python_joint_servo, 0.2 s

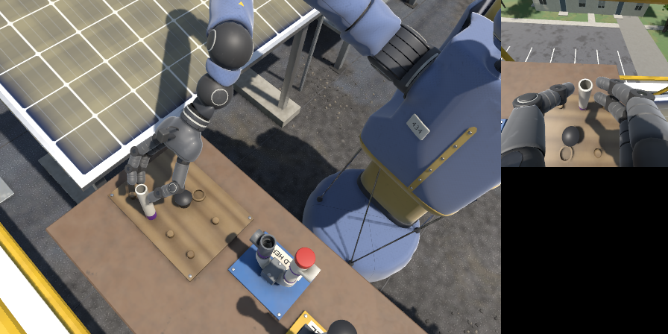R joints 137 57 -124 121 -55 -18 -126, 842 -322 161, 77 7 -63, 9 -100 0, 36, tips 0 -29 177, 15 29 178, -15 29 178. Torso joints 463. Base. Camera 946 71 939, -36 -33 -87, -77 63 8
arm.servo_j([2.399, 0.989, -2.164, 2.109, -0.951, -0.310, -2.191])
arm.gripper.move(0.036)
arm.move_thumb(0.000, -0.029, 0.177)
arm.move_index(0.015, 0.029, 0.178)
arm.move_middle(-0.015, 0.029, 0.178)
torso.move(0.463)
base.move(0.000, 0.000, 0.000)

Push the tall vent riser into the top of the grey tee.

arm.servo_j([2.368, 0.990, -2.169, 2.101, -0.922, -0.335, -2.209])
arm.gripper.move(0.014)
arm.move_thumb(0.000, -0.017, 0.177)
arm.move_index(0.015, 0.017, 0.178)
arm.move_middle(-0.015, 0.016, 0.178)
